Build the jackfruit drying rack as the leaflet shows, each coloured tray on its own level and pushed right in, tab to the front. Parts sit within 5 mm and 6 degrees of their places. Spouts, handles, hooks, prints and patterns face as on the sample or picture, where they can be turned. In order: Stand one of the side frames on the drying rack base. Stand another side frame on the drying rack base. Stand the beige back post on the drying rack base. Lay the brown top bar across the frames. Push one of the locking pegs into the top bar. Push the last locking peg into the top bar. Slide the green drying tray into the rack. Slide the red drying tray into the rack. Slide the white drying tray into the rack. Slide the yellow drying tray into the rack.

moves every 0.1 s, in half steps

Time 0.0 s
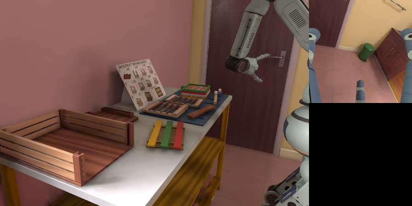C517 R643548579572515568568507427142t500418647i571541647m429541647e625457523

hold
R498492500
R496478503e498476500
R496464503500500502500e489460506
R496462503e481454509
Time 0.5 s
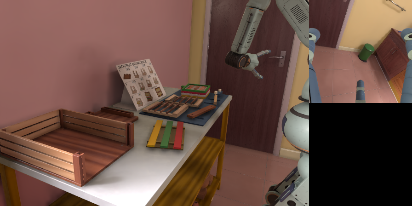C517 R643541579571515568568508427142t500418647i571541647m429541647e626452523

R498476500e481466509
R504494497500500498500e487488506
hold
R507500495
hold
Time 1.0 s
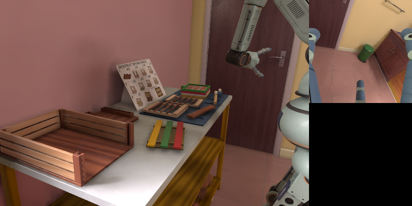C517 R644540578571515568568508427142t500418647i571541647m429541647e623448524

hold
R482506501496498501500t500504500i496498500m504498500
R467512495494496503500t500512500i490494500m510494500
R450518490489496510500i490494500m510494500
R437522486484498515500t500510499i491495499m509495499
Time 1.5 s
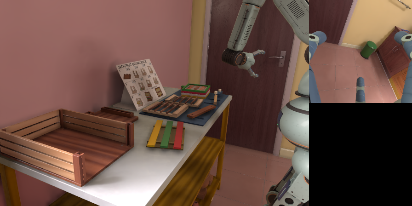C517 R635543577569522569569507428125t500429647i561535647m439535647e621448522

R425524486479498518500t500506500i491495500m509495500
R419526487475500520500t500505500i490495500m510495500
R419528485473500523500t500505500i490494500m510494500
R417528485471498523500t500507500i490494500m510494500
R417528485469496523500t500508500i490494500m510494500
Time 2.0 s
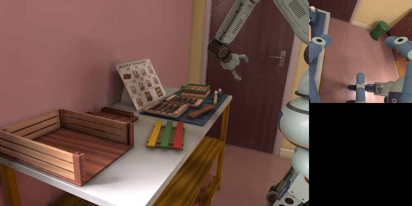C517 R612551573561551561569502428097t500439647i547527647m453527647e620448518

R417530485469496523500t500508500i490494500m510494500
R419530485471496523500t500508500i490494500m510494500
R420530485471494523500t500508500i490494500m510494500
R421530487471492523500t500509500i489494500m511494500
R421532487473490523500t500510500i491495500m509495500
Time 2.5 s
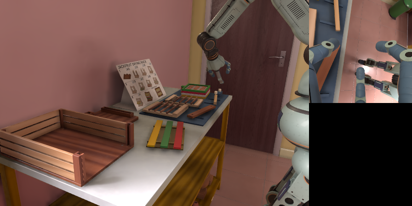C517 R589560568545576546573498432065t500452647i532518647m468518647e618449519

R419534485473488521500t500512500i495497500m505497500
R419536485473488521500t500512500i497498500m503498500
R419536487475488522500t500505500
R421538487477488522500t500507498i489493496m511493496
R419542485479486522500t500505500i499500500m501500500
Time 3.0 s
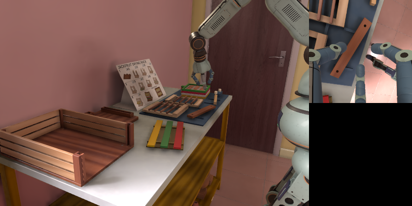C517 R566570564524592531581498442043t500466646i523513645m476513645e613455521

R421544487479486522500t500509498i491495497m509495497
R425544486481486521500t500501501i505503502m495503502
R429546487483486521500
R435550488484488517500
R446550493488490514500t500499500
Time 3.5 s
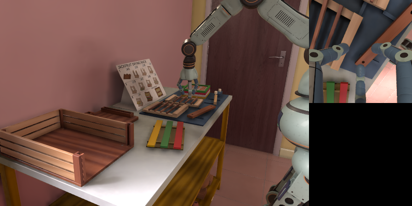C517 R546583560505598518588504452047t500468647i527515647m473515647e605464525

R463542494491494510500
R477532496495496507500
R489518498
R498506498
hold
hold
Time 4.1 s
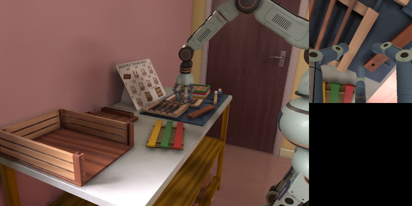C517 R541589559501599515589506454047t500468646i527516647m473516647e602469526

R498510500
R498520500500498500500
R496528499
R494534499
R494538499500498502500
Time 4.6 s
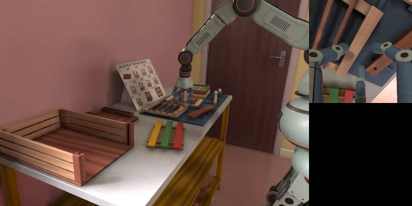C517 R540595559501599515589506455047t500468646i527516647m473516647e599473527

R496536499
R498534498
R500530500
R500524500
R500516500
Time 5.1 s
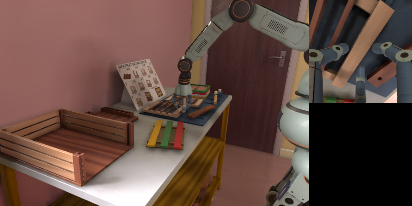C517 R540603559500599515589507456047t500468646i527516647m473516647e596479528

R500508500
hold
Rt500505500i494497499m506497499
Rt500512500i489494499m511494499
Ri490494500m510494500
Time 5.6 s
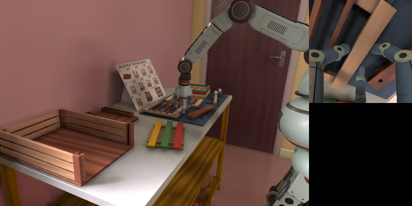C517 R540604559500599515589507456038t500473647i523513647m477513647e596480528

Rt500501499i497498499m503498499
Rt500508495i490493494m510493494
Rt500516491i481488487m519488487
R500498500t500520490i478486485m522486485
R500492500t500519491i483487488m517487488
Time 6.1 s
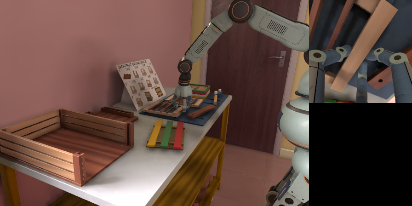C517 R540604559500599515589507456019t500475645i509511641m491511641e596479528

R500482500t500521491i488487492m512487492
R500470500i492488494m509488494
R500462500m508488494
R500462500
R500470500i492487493m508487493
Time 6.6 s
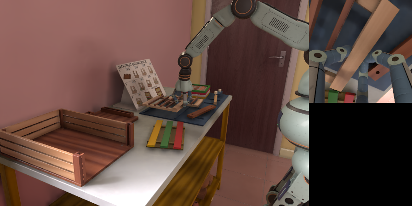C517 R540596559500599515589507456017t500476646i506510641m494510641e599474527

R500482500
hold
hold
Rt500521490i490488492
R500498500
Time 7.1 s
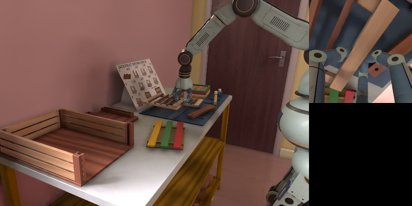C517 R540594559500599515589507456017t500475646i506510641m494510641e599473527

R500486500
R498470500502500502500m508486492
R498454500
R500444500500500500500
R500438500500500498500
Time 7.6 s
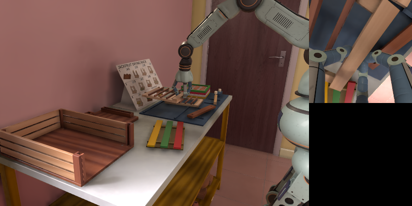C517 R540583559499599516589508456016t500475646i506510641m494510641e603468525

R500442502
R500454500
R500468500m507485492
R500484500
hold
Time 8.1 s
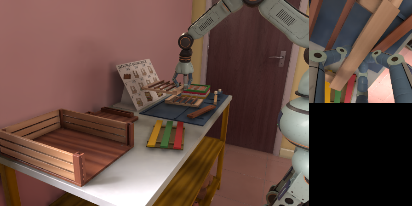C517 R540574559500599516590507456016t500475646i506510641m493510641e606463524

hold
hold
B501501503
B502506511
B505512523
B507518535
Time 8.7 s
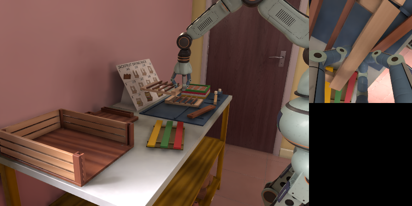C517 R536574553499599515591507459016t500475646i506510641m493510641e603463520

B509524545
B511529554
B513532562
Rm507484492 B513534566
B513536569
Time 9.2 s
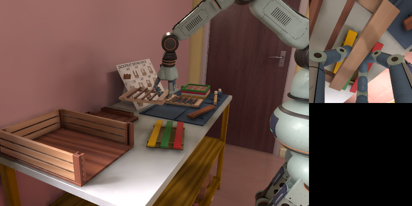C517 R513574514496599515597507479016t500475646i506510641m493510641e586463496

B513536569
B513535566
B512532562
B510528554
B509524546
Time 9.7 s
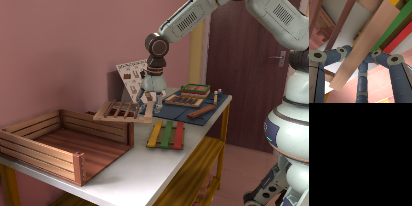C517 R498574463493599514600507503016t500475646i506510641m493510641e574463463

B507519537
B505513526
R500500502498500500500m506484492 B503507514
B503503507
R501498504 B506503512
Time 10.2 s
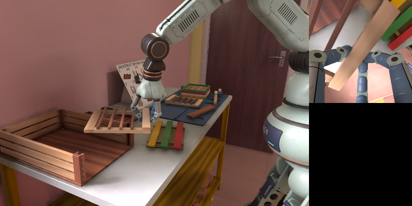C517 R496574444492599513599507512016t500475646i505510641m493510641e571463451

B512507525
B518513540
B523518552
Ri492487492 B527521562
B530523569
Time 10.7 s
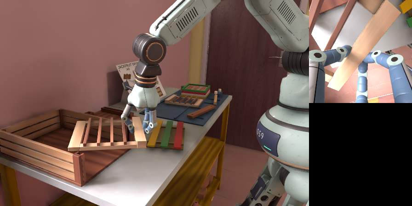C517 R491574414490599511596507527016t500475646i505510641m493510641e564463433

B532524573
B533525574
B532524572
B530523569
B526520561
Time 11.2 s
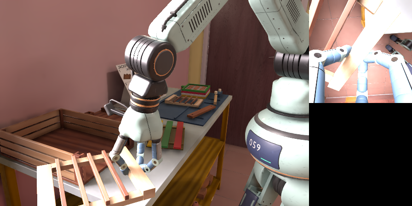C517 R493574362487599508585507552016t500475646i505510641m493510641e558463400

B522517552
Ri493487493m506483493 B518513541
B512509528
B506504513
B504501507
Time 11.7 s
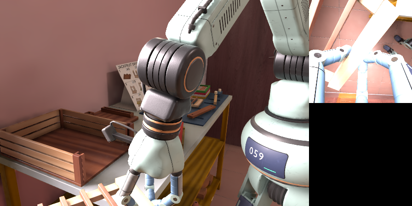C517 R500574336486599507577507563016t500475646i505510641m493509641e559463383

B508500514
B516500529
B525501544
B532502554
B537503564
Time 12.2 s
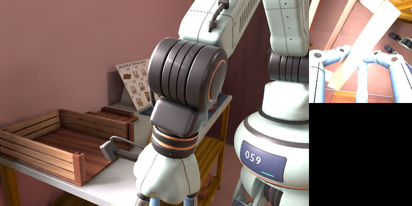C517 R504574319485599504569507572016t500475646i505510641m493509641e557463372

B540503570
B542504572
B543504574
B541504573
Ri494486493 B537503566
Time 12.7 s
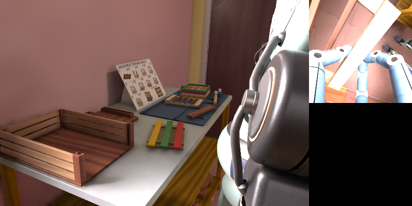C517 R520574279485599501547507588016t500475646i505510641m493509641e558463345

B533502558
B527502548
B521501537
B513501523
B505500510
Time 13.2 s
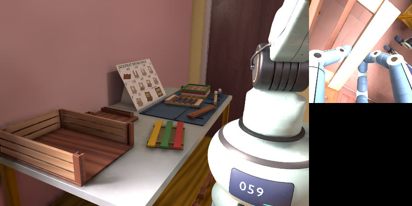C517 R536575258485599498532507595016t500475646i505510641m493509641e562463329

hold
hold
hold
hold
hold
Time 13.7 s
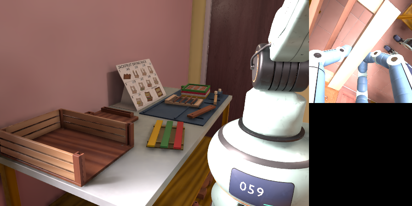C517 R536574258485599498532507595016t500475646i505510641m493509641e562463329

hold
Ri495485493m505484493
hold
hold
R496496515502504500500
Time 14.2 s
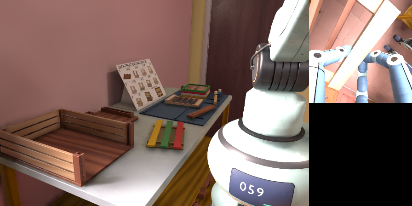C517 R536574258485599498532507595016t500475646i505510641m493509641e562463329

R491494532502508502500
R487492547504514501500
R487490555506520501500
R483490559507526503500
R481490560507530505500
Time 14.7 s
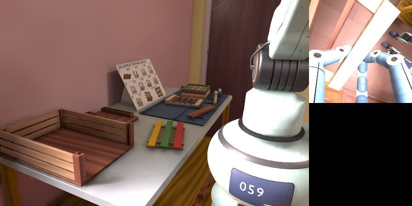C517 R533572271484599505546503589016t500475646i505510641m493509641e561457334

R483490559507532507500
R483490557505530507500
R483490559505530507500
R483490559505530507500
R483492557506530509500
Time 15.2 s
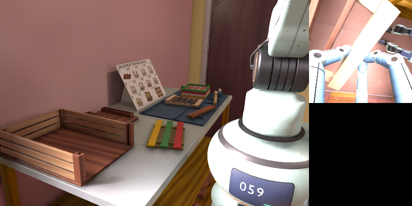C517 R528570288481597515569503572016t500475646i505510641m493509641e560452341

R483492557506530509500
R481492560506530509500
R481492560506530509500
R483492559504530510500
R483490559504532512500
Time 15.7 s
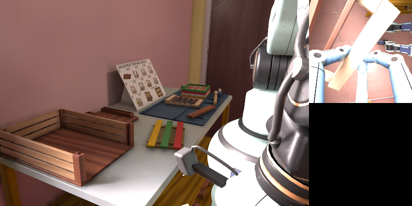C517 R523568304479595524587507549016t500475646i505510641m493509641e559447347

R483490559506530511500
R481492558506530511500
R481494560504530513500
R481492560504532513500i496485494m504485494
R481490560504532513500
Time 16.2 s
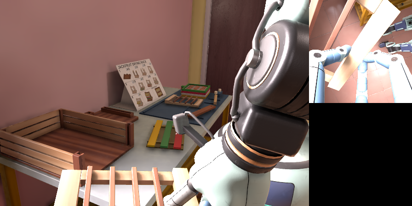C517 R518565321477591534596516522016t500475646i505510641m493509641e558444352

R483492559504530513500
R483492557505530515500
R481492558505532515500
R481492560505532515500
R481492560503532516500
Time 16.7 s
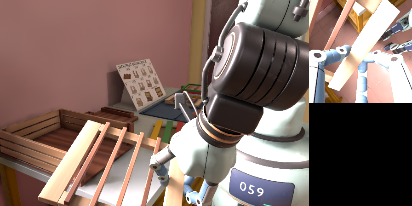C517 R513563338477587544596528494016t500475646i505510641m493509641e556442357

R483492559503532516500
R483492559505530517500
R483494557505530517500
R481494558505532517500
R481492558505532517500
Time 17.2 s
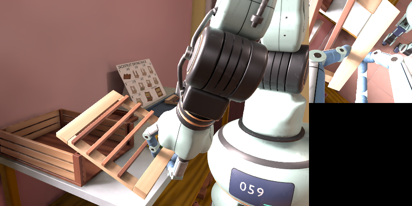C517 R508561354479582553584543468016t500475646i505510641m493509641e553440362

R481492560505532517500
R483492557503532520500
R481492558505532519500
R481492560505534519500
R481494560505534519500
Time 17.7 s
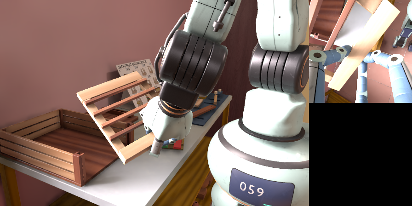C517 R503559371483577562562557446016t500475646i505510641m493509641e550440366

R483494556506532521500i496484493
R483494556506530521500
R481492558506532521500
R483492556506532521500
R483494556506530521500
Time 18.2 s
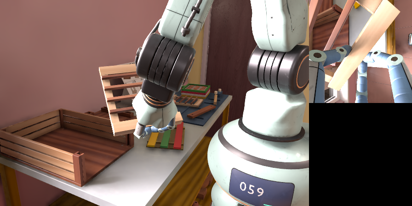C517 R499557387489571569531569434016t500475646i506510641m493509641e545440370

R483494556506530521500
R483494556506530521500
R481494556507530521500
R483494556507530521500
R484494551507528521500
